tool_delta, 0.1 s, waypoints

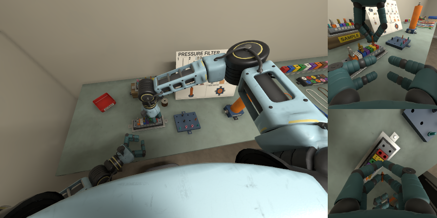R -61 526 267, 0 100 0, 77 0 -64, 0, tips 19 -6 130, 19 8 130, -19 9 131, -19 -9 132. L -107 549 162, 63 22 74, 76 0 -65, 20, tips 19 18 109, 19 -18 109, -19 -18 109, -19 18 109. Base. Head -11 58. Camera 624, 0 85 53, 100 0 0

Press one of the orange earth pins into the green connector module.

R503496499500499500500t500501500i500496499m500493497r500507498 L500501500500500500499t500500500i500500500m500500500r500500500 B500500500
